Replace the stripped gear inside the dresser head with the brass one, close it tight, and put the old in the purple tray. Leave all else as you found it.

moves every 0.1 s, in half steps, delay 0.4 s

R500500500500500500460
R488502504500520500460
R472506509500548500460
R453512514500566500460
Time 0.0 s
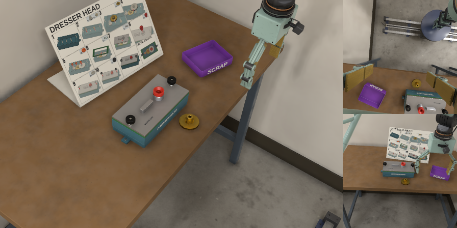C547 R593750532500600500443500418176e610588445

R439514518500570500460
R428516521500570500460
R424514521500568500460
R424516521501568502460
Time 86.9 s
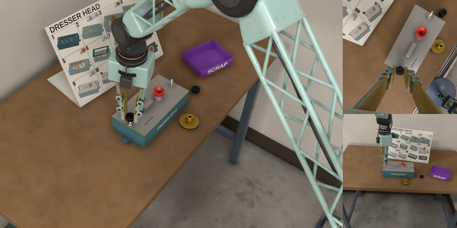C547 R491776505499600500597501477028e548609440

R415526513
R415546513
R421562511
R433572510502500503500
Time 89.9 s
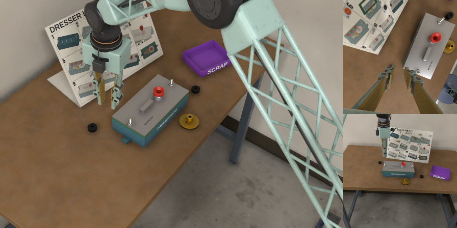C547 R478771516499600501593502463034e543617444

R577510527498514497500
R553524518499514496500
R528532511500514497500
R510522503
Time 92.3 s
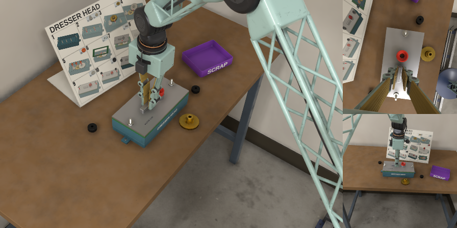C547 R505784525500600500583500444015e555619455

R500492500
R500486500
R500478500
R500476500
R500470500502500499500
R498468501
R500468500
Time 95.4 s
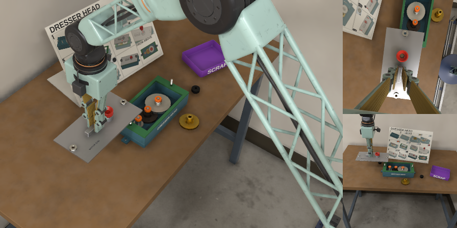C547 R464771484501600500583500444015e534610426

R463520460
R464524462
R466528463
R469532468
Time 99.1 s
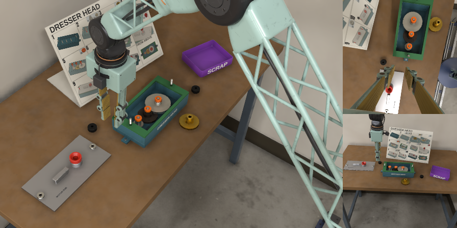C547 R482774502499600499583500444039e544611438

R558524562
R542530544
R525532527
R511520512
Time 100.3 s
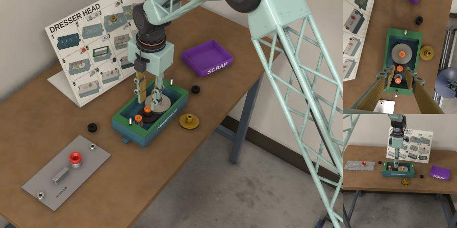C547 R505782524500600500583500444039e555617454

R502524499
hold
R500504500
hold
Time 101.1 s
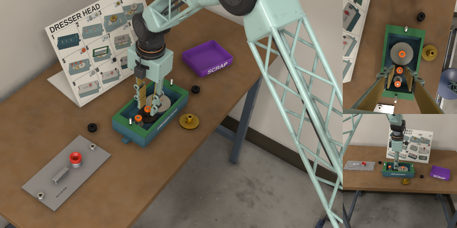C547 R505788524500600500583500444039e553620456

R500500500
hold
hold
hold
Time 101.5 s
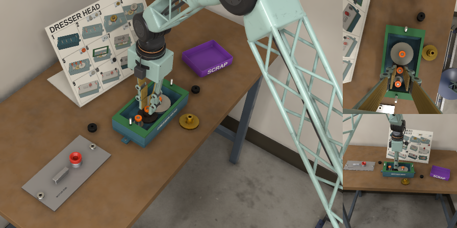C547 R505788524500600500583500444023e553620455

R500484500
R497468500
R490454503
R474456509
R447466516
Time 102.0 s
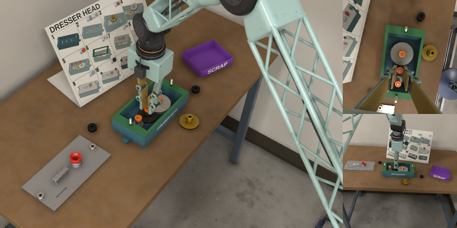C547 R505788524500600500583500444022e553620455

R425482523
R413506527
R411524528
R417544526
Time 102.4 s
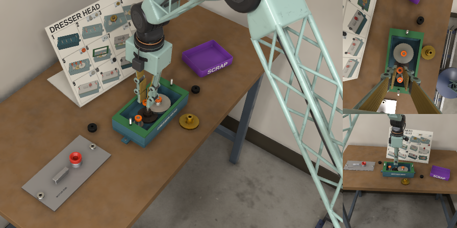C547 R501778525500600501583501444022e552618453

R428558523
R446566518
R464566512
R479560505
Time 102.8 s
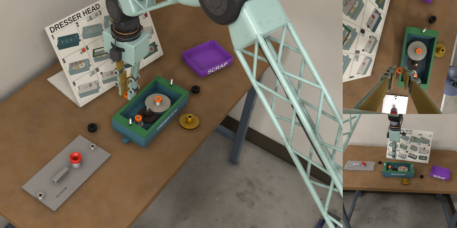C547 R482780531502600499583498444022e541632456

R490550503
R497538500
R500526500501500502517
R500514500
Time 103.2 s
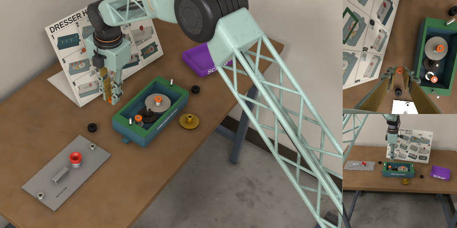C547 R472793535501600499583498444022e534645460

hold
hold
hold
hold
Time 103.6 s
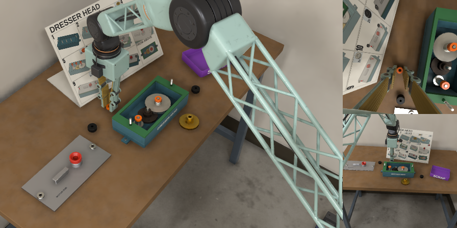C547 R471801535500600500583500444023e533648461

hold
hold
R500488500
R502474499500500500504
R506450501
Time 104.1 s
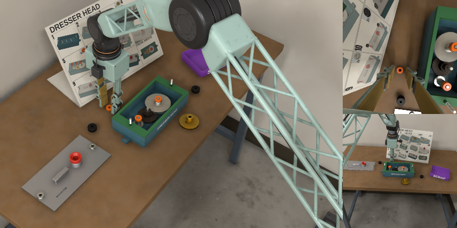C547 R471801535500600500583500444040e533648461

R511430502
R534418502
R558424502
R580442504
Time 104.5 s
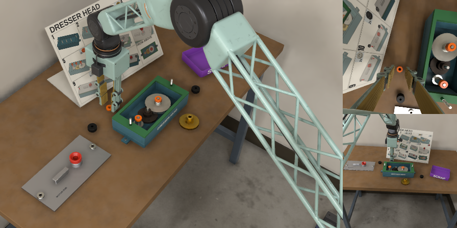C547 R471795535500600501583500444043e534644460

R591458505
R598476505
R601488505
R595504504
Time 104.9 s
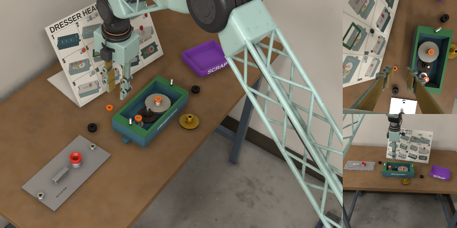C547 R483779535499600502583501444044e544629457

R582516504
R558526505
R534530502
R516522501
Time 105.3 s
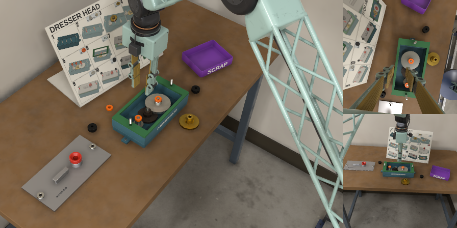C547 R504776536499600501583502444044e557619457

hold
hold
hold
R498524501
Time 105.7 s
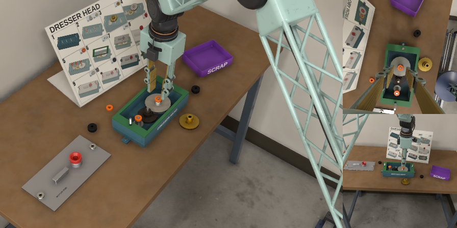C547 R513782537499600500583501444044e561620460

R498544501
R498550501
R500536497
R499518498
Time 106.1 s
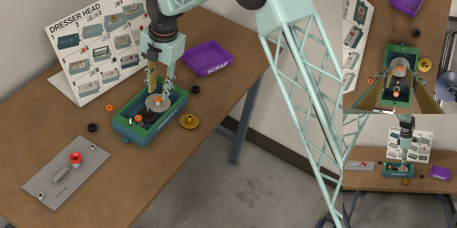C547 R513783537500600500583500444044e560621461

hold
hold
R501500502500500500468
hold
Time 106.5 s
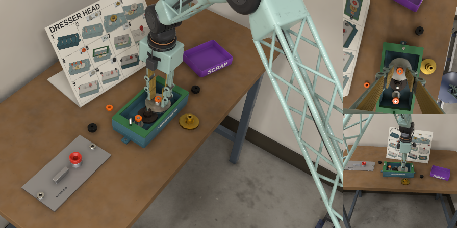C547 R513791537500600500583500444044e558626464

hold
hold
hold
hold
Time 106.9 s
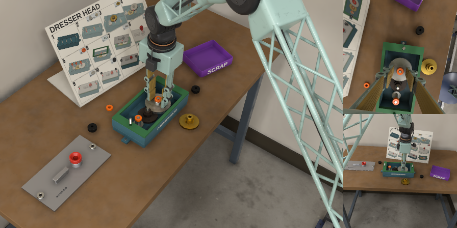C547 R513791537500600500583500444040e558626464

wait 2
R499486498
R499470498
R500452500
R500442503
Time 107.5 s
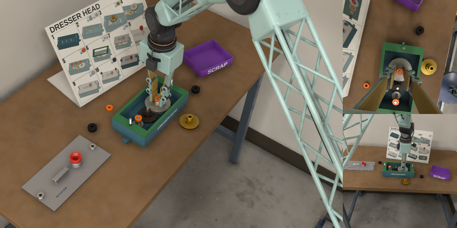C547 R513791537500600500583500444027e558626464

R502434509
R504428519
R510432544
R515444571
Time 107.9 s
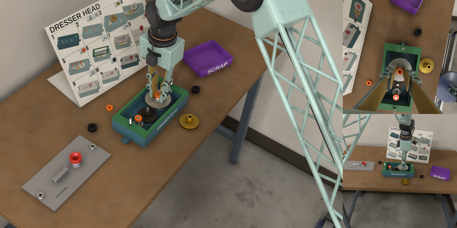C547 R513783537500600500583500444027e560621461

R519470590
R522494598
R521518599
R522538593
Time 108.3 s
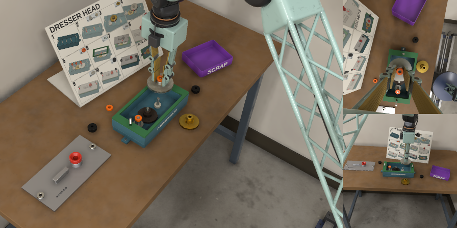C547 R515769546501600500583499444027e564619461

R516558580
R514572567
R509580546
R506578525
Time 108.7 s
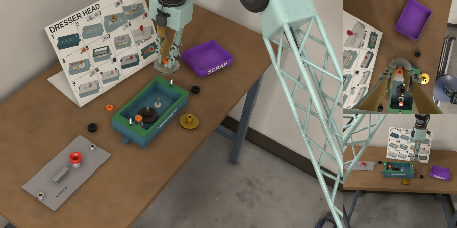C547 R520771567501600498583498444027e566634474

R504566512
R501554504
R499538498
R499528498503500500517
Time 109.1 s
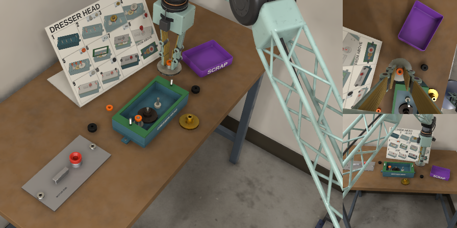C547 R522788578501600498583499444027e566650484

R502514499
R500502500
hold
hold
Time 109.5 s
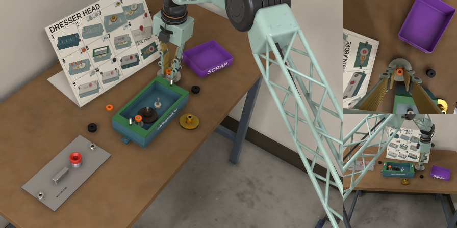C547 R523799578500600500583500444027e565654486

hold
hold
hold
R502476499
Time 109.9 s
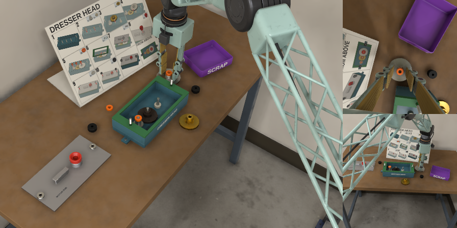C547 R523799578500600501583500444044e565654486

R500450497498500501495
R498430491
R493426483
R485424459499500498500
R480430435
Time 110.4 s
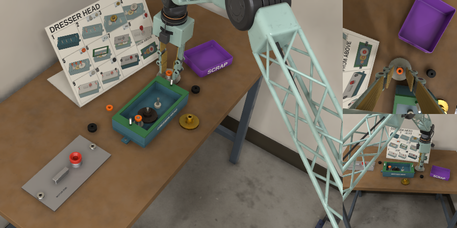C547 R523793578500600501583501444042e566651484

R473448416
R468464407
R468482402
R468494402
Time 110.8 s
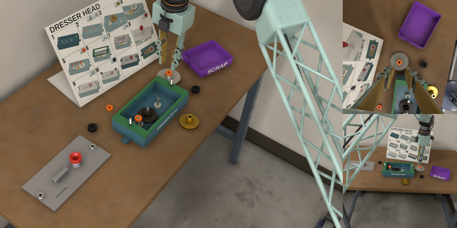C547 R520777570499600501583501444039e566636476

R468506402
R468514402
R471524410
R476532421
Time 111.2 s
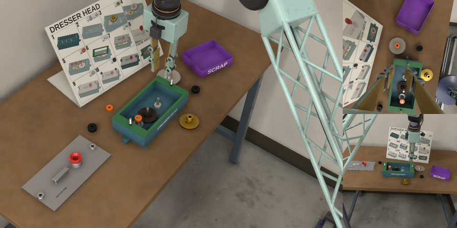C547 R513772549500600502583501444039e562621462

R481536444
R489532468
R495520486
hold
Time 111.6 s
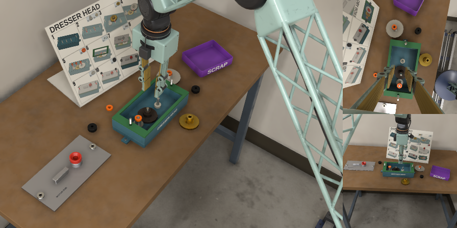C547 R506777529500600502583501444039e557615454

hold
hold
R500524500
R499544498
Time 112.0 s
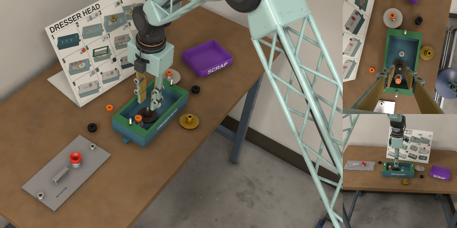C547 R505782524500600501583500444039e555617453

R499548498
R500534500
R500516500
hold
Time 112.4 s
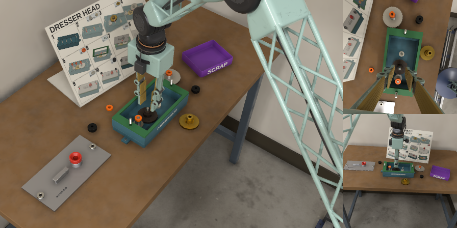C547 R505787524500600500583500444039e553620455

hold
R500500500500500500469
hold
hold
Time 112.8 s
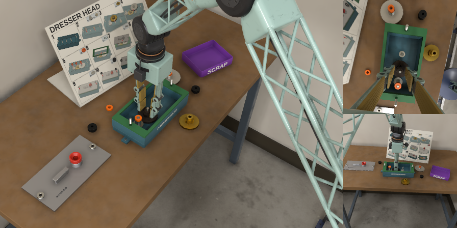C547 R505791524500600500583500444039e552622457

hold
hold
hold
hold
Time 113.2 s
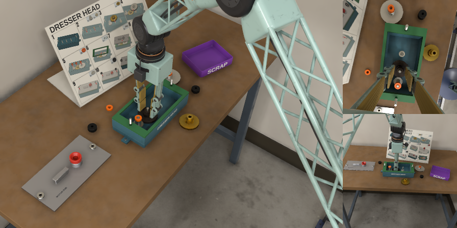C547 R505791524500600500583500444029e552622457

hold
R500482500
R500462500
R500442500
R501434502
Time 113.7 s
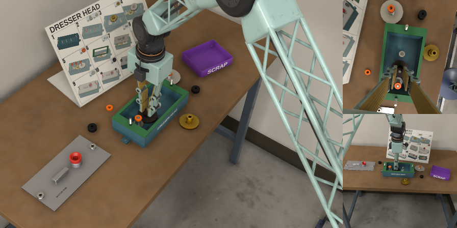C547 R505791524500600500583500444021e552622457

R515440507
R532454513
R557466523
R577470530
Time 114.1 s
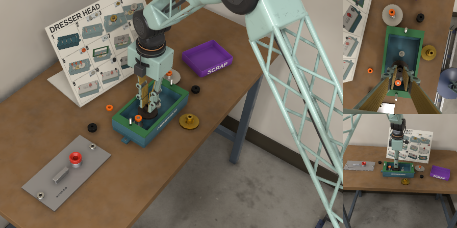C547 R505782524500600500583500444021e555616453

R587478538
R590490538
R592500537
R590504535
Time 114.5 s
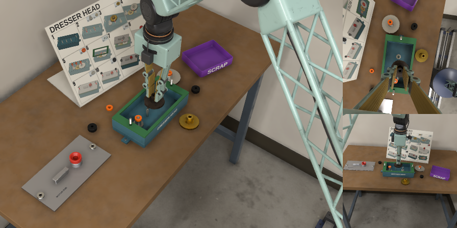C547 R514773528500600500583500444021e564610453

R589514536
R585524534
R578538532
R570550528
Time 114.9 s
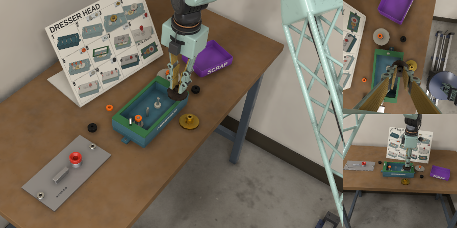C547 R534771536499600499583500444021e576609458

R553560521
R535560514
R519556509
R508546504
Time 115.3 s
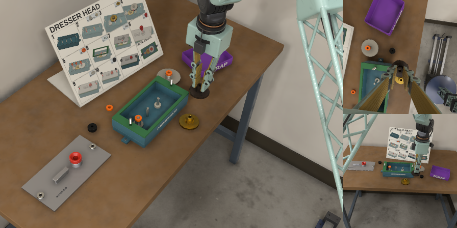C547 R552778543499600499583500444021e584613466

R502534499
R499524498503500500518
R500512500
R500502500500500500500
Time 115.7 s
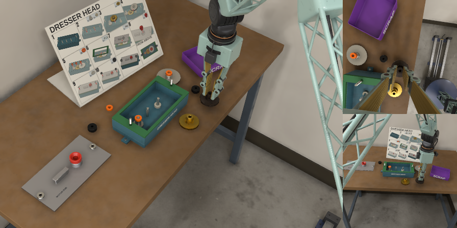C547 R560792546500600499583500444021e586620472

hold
hold
hold
hold
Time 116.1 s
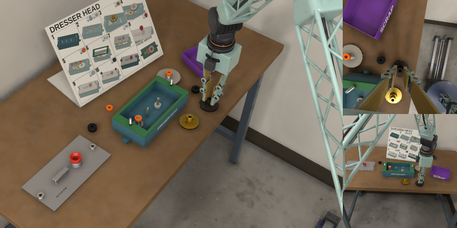C547 R560796546500600500583500444030e585622473

hold
R500486500
R498470497500500500489
R488454484
R475450469
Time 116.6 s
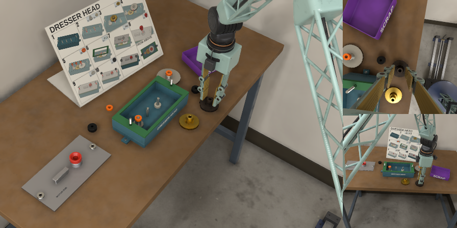C547 R560796546500600500583500444039e585622473

R456456448
R442470431
R437494425
R443510433
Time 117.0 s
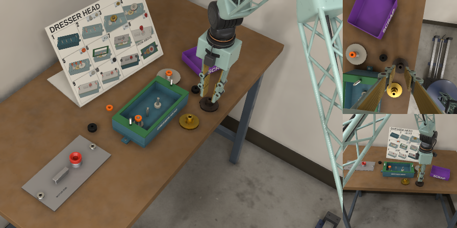C547 R557787542500600501583500444028e584615468

R460528452
R478534474
R492524489
hold
